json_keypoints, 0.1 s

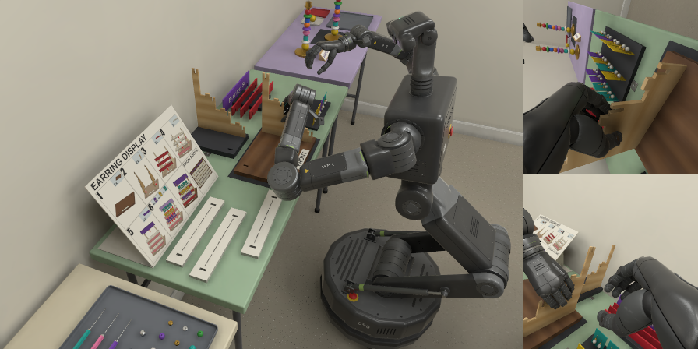R 460 -165 241, 25 60 -76, 71 42 56, 29, tips 15 25 124, 21 69 126, 4 69 126, -12 70 122, -27 72 109. L 497 9 106, 60 1 -80, 5 100 6, 13, tips 15 -32 124, 21 -61 125, 4 -60 125, -13 -58 122, -28 -58 110. Base. Camera -24 1233 977, 34 -67 -66, -89 -46 0
{"right": {"points": [429.9, -236.5, 332.8, 442.7, -175.4, 227.4, 477.7, -154.6, 255.2], "thumb": [14.9, 24.9, 124.3], "index": [21.0, 69.4, 125.6], "middle": [4.1, 69.1, 125.7], "ring": [-12.4, 69.5, 121.7], "little": [-27.3, 72.4, 109.3]}, "left": {"points": [425.8, 8.0, 202.0, 498.4, 25.8, 106.7, 496.6, -6.9, 104.8], "thumb": [14.7, -32.5, 124.2], "index": [21.0, -60.7, 125.3], "middle": [4.5, -59.8, 125.1], "ring": [-12.5, -57.9, 121.5], "little": [-27.6, -58.5, 109.5]}, "base": [0.0, 0.0, 0.000]}

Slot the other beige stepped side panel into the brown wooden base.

{"right": {"points": [429.8, -236.3, 332.7, 442.7, -175.3, 227.2, 477.9, -154.4, 255.3], "thumb": [15.1, 24.6, 124.3], "index": [21.0, 69.9, 125.5], "middle": [4.1, 69.0, 125.7], "ring": [-12.5, 69.5, 121.8], "little": [-27.2, 72.2, 109.3]}, "left": {"points": [425.9, 8.0, 202.1, 498.8, 31.2, 107.1, 496.4, -12.3, 104.7], "thumb": [14.8, -27.2, 124.2], "index": [21.1, -66.5, 125.4], "middle": [4.5, -66.1, 125.2], "ring": [-12.5, -65.7, 121.4], "little": [-27.2, -67.9, 109.5]}}
